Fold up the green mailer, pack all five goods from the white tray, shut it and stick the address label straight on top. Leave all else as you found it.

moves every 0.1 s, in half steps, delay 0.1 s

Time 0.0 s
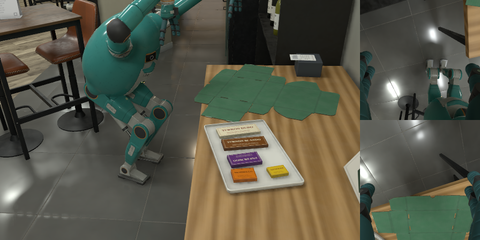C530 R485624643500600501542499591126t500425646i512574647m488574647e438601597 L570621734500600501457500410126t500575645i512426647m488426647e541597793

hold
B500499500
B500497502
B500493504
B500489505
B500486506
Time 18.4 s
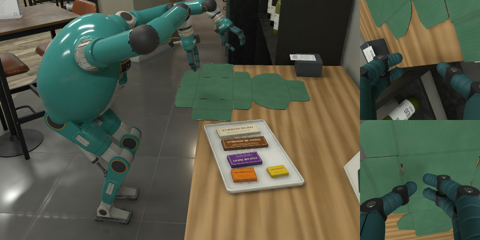C530 R510644606520597511513486598007t500487645i512512646m488511647e469590532 L567648681556576468439564546049t500533645i512467646m488467647e487622755

R501502499
hold
hold
R501502499 L500502500
hold
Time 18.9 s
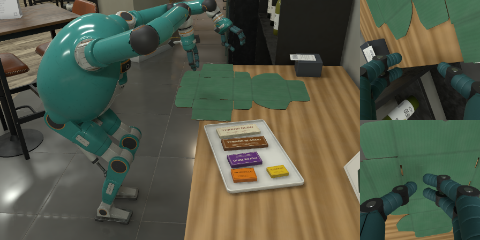C530 R510644606519597511513486598007t500487645i512512646m488511647e469590532 L566648681556576468439564546050t500534645i512467646m488467647e487622755

hold
hold
L504516493525530498500t500495500i500505500m500505500
L510532485551558498500t500491500i500509500m500509500
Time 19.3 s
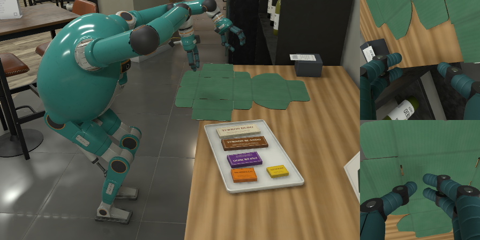C530 R510644606519597511513486598007t500487645i512512646m488511647e469591531 L566649681556577468440563549050t500534645i512467646m488467647e487622755

L513536479559568498500m500508500
L510536479561568497500t500495499i500504499m500504499
L510536479561570497500t500497500i500502500m500503500
L510538479559568498500t500490500i500510500m500510500
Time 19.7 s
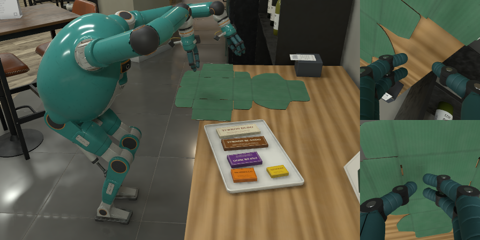C530 R510644606519597511513486598007t500487645i512512646m488511647e469591531 L569657677544588480479532592033t500525645i512475646m488475646e495622745

L507554482548554498500t500489501i500511501m500511501
L502568484534540498500t500490500i500511500m500511500
L493564490518520499500t500494498i500504498m500505498e504516490
L486546491t500498500i500503500m500503500
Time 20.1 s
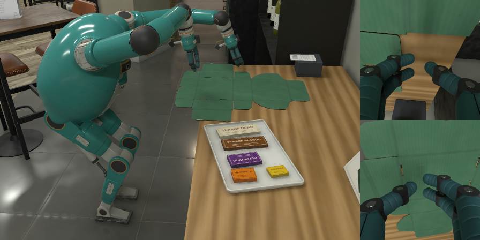C530 R510644606519597511513486598007t500487645i512512646m488511647e469591531 L570669674540591493515501599012t500514646i512486647m488486647e500624736

R500500500 L479522493t500495498i500504499m500504499
L470508495500500500500t500489496i500508498m500509497
L469508500t500487494i500508497m500511495
L472506502t500504502i500496503m500498501
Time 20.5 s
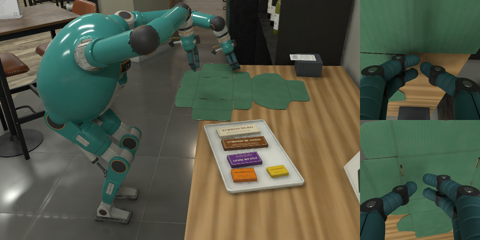C530 R510644606519597511513486598007t500487645i512512646m488511647e469591531 L565673672541591494516500599000t500506642i512493644m488492645e500625737

L482504504t500509504i500492504
Li500491505
Li500491504
L500502500i500490504
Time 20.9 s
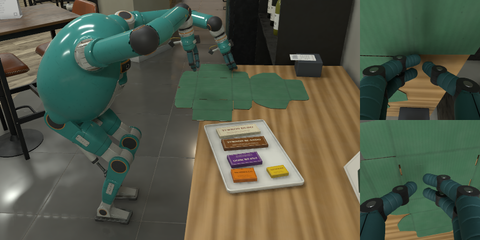C530 R510644606519597511513486598007t500487645i512512646m488511647e469591531 L562673673541591494515500599005t500512645i512493645m488489646e499625739

L508480503i500490504
L518456505496496501500t500504500i500485504m500495500
L518446510476476501500t500505500i500492500m500494500
L511452514458454502500t500504500i500500499m500496500
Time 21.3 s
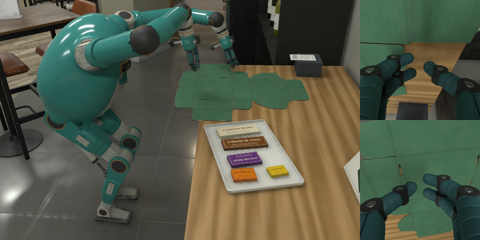C530 R511644606519597511513486598007t500487645i512512646m488511647e469591531 L565667673540591492512503599014t500515645i512481649m488487646e499623738

L507458516449442502500t500508500i500497498m500492500
L507458513448442503500t500504500i500500499m500496500e475496538
L507458513448442503500t500510500i500492499m500489500
L507458513448442503500t500504500i500497500m500496500
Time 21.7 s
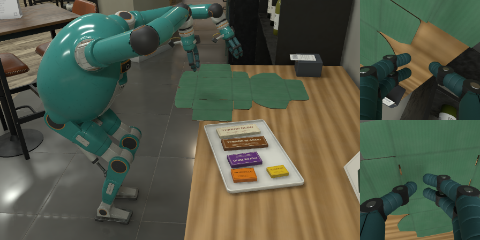C530 R511644606519597511513486598007t500487645i512512646m488511647e469591531 L566657676545586477472539588025t500522646i512479647m488480646e495623745

L505460511448442503500t500511500i500489500m500489500
L505464511450444503500i500491500m500491500
L503478509469466502500t500507500
L500492503489488500500
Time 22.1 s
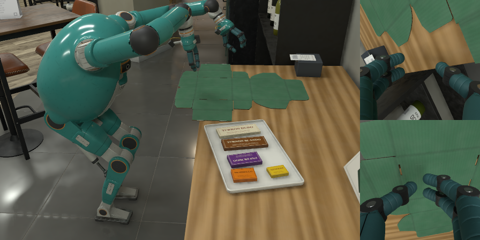C530 R511644606519597512513486598007t500487645i512512646m488511647e469591531 L568649678554577467441563550046t500532646i512469647m488469647e490623752

Lm500499500
hold
R500506506497500500500 L503500500499498504500t500501500
R498532530483500497500t500503499i500498499m500497499 L511504495483480522500
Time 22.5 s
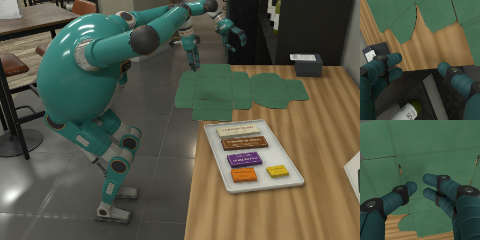C530 R511644606519597511513486598007t500487645i512512646m488511647e469591531 L568648678555576466440564548050t500534646i512467647m488467646e489623753

R498562555469500494500t500503500i500497500m500497500 L521510488467462540500i500499500m500499500
R497576569462498492500t500504500i500496500m500495500e575498617 L527514488460454550500
R496580568462498492500t500503501e567502627 L527512488457454553500t500501500
R495584549472500494500t500504500i500496500m500495500 L524510488457454553500i500499500
